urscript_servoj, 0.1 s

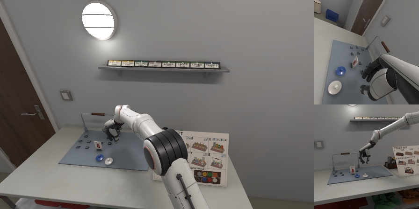R joints -35 47 63 5 42 -38, 685 510 131, -1 -1 -100, 62 78 -1, 20, tips 22 46 177, 34 87 178, 9 87 178, -14 57 93, -30 55 84. Torso joints 572. Base. Camera 33 166 784, 87 7 -49, 8 -100 0
servoj([-0.6136, 0.8122, 1.1028, 0.0949, 0.7330, -0.6591])
rq_move(218)
set_thumb([0.022, 0.046, 0.177])
set_index([0.034, 0.087, 0.178])
set_middle([0.009, 0.087, 0.178])
set_ring([-0.014, 0.057, 0.093])
set_little([-0.030, 0.055, 0.084])
set_torso([0.572])
set_base([0.000, 0.000, 0.0000])

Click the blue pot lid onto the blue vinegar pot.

servoj([-0.6905, 0.8686, 1.0275, -0.0089, 0.7122, -0.4682])
rq_move(217)
set_little([-0.030, 0.056, 0.084])
